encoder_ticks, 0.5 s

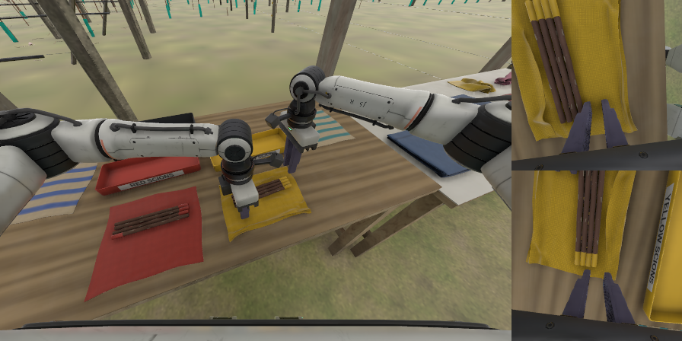R joints 88 23 -89 78 -92 90 -55, 531 -112 57, 0 0 -100, 94 34 0, 24. L joints 85 21 -94 106 84 -85 15, 390 37 17, 0 0 -100, -94 -34 0, 19. Torso joints 354. Base. Head 0 49. Camera 148 0 471, 66 0 -75, 0 -100 0
3047,2314,1035,2938,1003,3068,1424,24,3016,2287,975,3252,3004,1078,2218,19,354,0,0,2048,2048,2603

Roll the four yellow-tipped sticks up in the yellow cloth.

3047,2314,1035,2938,1003,3068,1424,24,3018,2294,979,3231,3008,1076,2190,19,355,0,0,2048,2049,2603
